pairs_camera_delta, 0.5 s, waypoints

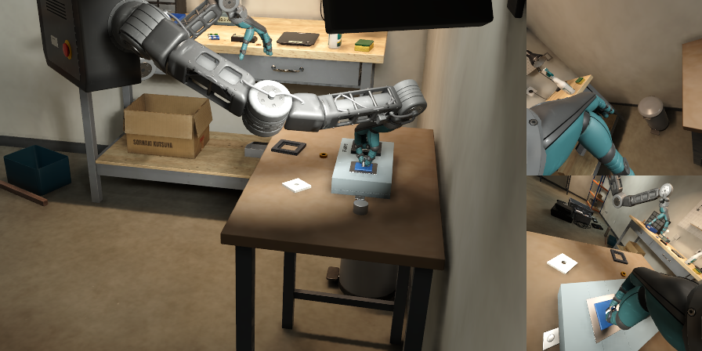R 267 -40 1678, -4 91 42, -55 -37 75, 0, tips 16 36 124, 16 57 125, 7 45 63, -10 43 56. L -26 -415 2189, -1 91 42, -82 23 -52, 96, tips 15 12 123, 21 -106 124, 4 -106 125, -13 -107 122. Base. Camera 740, 1 -91 -42

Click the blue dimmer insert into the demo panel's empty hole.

R: position x=+0 y=+12 z=+6 rotation rx=+0.0 ry=+0.0 rz=+0.0 grip=-1 thumb thumb_x=+1 thumb_y=+10 thumb_z=-3 index index_x=+1 index_y=-10 index_z=-4 middle middle_x=+0 middle_y=+0 middle_z=+0 ring ring_x=+0 ring_y=+0 ring_z=+0 | L: position x=+0 y=+0 z=+0 | base forward=+0 left=+0 turn_left=+0.0
